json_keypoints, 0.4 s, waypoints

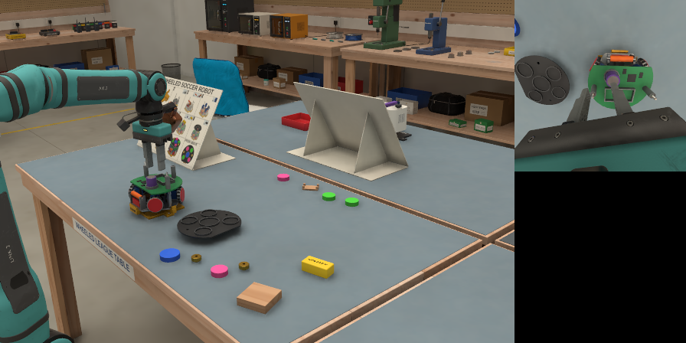R 495 220 156, 0 0 -100, -32 95 0, 38. Base. Camera -100 -1189 670, 52 78 -34, 82 -56 -4
{"arm": {"points": [494.7, 219.5, 275.9, 503.9, 192.2, 155.8, 485.2, 247.2, 155.9]}, "base": [0.0, 0.0, 0.000]}

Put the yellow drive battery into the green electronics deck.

{"arm": {"points": [530.7, 95.6, 269.0, 546.9, 49.3, 149.0, 514.5, 141.9, 149.0]}, "base": [0.0, 0.1, 0.000]}
